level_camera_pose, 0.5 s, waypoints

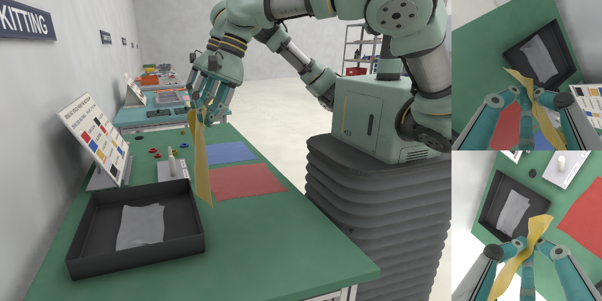R -89 158 772, -41 91 -10, 88 42 21, 0, tips 0 -7 148, 5 6 148, -7 6 149. L -51 157 612, -40 91 -10, -88 -42 -21, 0, tips 0 9 147, 6 -3 147, -5 -4 147. Base. Camera 481, -2 37 93, 100 5 0
R478540443459591490588542521000t500500500i500500500m500500500 L487539403460591490412458479000t500500500i500500500m500500500 B500500500

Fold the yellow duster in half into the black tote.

R479539443458590490588543521019t500521487i479485483m524483481 L488539403459591489412458479017t500482490i477513483m522514484 B517493501
